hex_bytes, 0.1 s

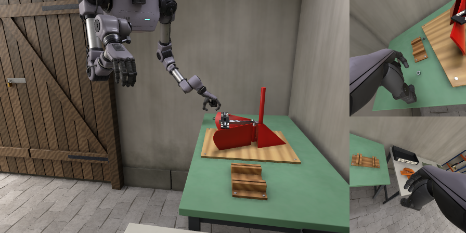R -173 121 840, -1 100 0, 62 0 -78, 27, tips 15 26 125, 22 68 126, 5 68 125, -13 68 121, -33 69 109. L 235 424 1513, 2 100 -2, -100 2 -7, 31, tips 15 -14 112, 24 -78 113, 5 -43 75, -11 -40 67, -27 -37 59. Base. Camera 516, -1 29 96, 100 3 0

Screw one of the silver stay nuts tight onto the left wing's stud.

800800800800800800B6D80080080080080080080080080080080080080080080080878B8E08037ED6F9CE48007CA7FE7FE8267FC800800800800800800800800800800800800
